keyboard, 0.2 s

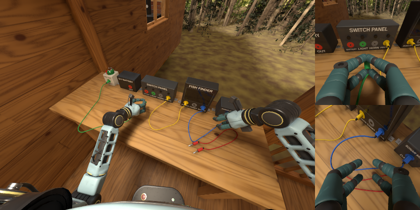R 304 435 286, -20 86 46, 92 0 40, 20, tips 19 -18 131, 19 18 131, -19 18 131, -19 -18 131. L -91 465 433, 45 39 80, 87 0 -49, 0, tips 19 2 130, 19 -7 132, -19 -7 130, -19 10 131. Base. Camera 566, 0 74 67, 100 0 0

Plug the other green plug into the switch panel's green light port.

R> a1 L> a1 B -1 -10 1.5
